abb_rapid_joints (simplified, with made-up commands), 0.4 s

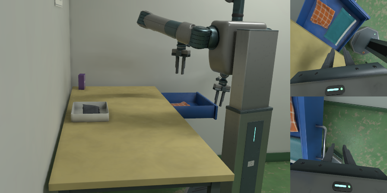R joints 72 50 -114 90 -99 46 -121, 568 -341 39, 3 13 -99, -26 -96 -14, 34. L joints 104 23 -111 111 96 -71 24, 536 61 327, 0 0 -100, -87 -49 -1, 34. Torso joints 788. Base. Camera -1405 1278 708, 87 -42 -24, -43 -90 4
T_ROB_R: MoveAbsJ [72.1,49.7,-113.5,89.6,-98.9,46.4,-121.1], v10, fine, tool0;
T_ROB_R: g_MoveTo 34.2;
T_ROB_L: MoveAbsJ [103.5,22.7,-110.9,110.9,96.0,-71.3,24.4], v10, fine, tool0;
T_ROB_L: g_MoveTo 33.9;
Set_torso [788.1];
Set_base [0.0,0.0,0.0];

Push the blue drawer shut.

T_ROB_R: MoveAbsJ [72.3,45.9,-113.0,89.6,-100.4,47.6,-116.5], v80, fine, tool0;
T_ROB_L: MoveAbsJ [103.5,22.8,-110.9,110.9,96.0,-71.3,24.4], v10, fine, tool0;
